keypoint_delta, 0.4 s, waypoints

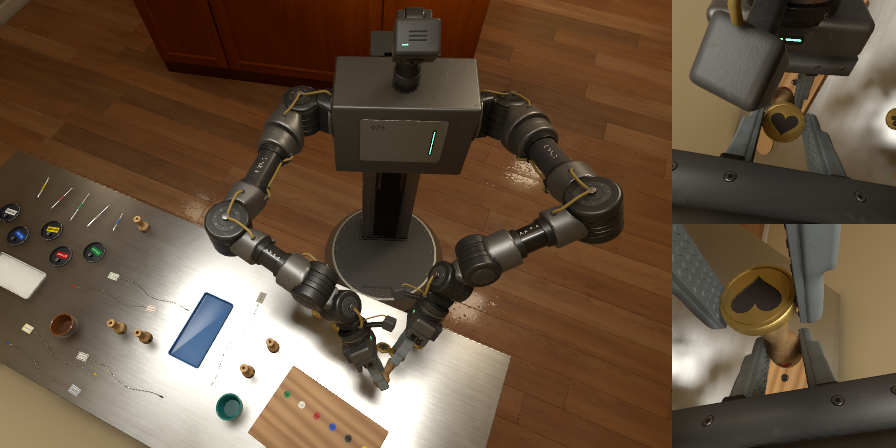R 59 1083 171, 44 64 -63, -1 -70 -72, 30. L 92 1035 217, -53 62 -58, 16 74 65, 39. Base. Camera 1275, -4 88 47, 100 4 0

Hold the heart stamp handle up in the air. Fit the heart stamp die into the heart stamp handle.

R500500500500479479500521522 L497503497495472475507530525 B500500500
